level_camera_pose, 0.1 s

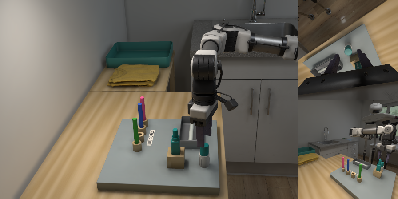R 125 593 899, 1 100 0, -44 0 -90, 55. Base. Camera 727, -3 45 89, 100 6 0
R531648475501600500456500410055 B500500500

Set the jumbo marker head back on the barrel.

R531651475501600500456500410048
